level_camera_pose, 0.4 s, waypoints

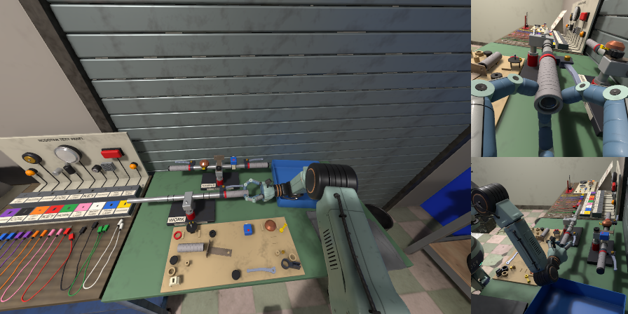R 37 627 476, -100 7 -5, -2 36 93, 27, tips 0 -23 132, 12 17 130, -20 4 130. Base. Camera 740, 0 64 77, 100 0 0
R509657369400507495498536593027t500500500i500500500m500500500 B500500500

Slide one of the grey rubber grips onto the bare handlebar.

R508657369400507495497526596012t500509495i497476491m518505493
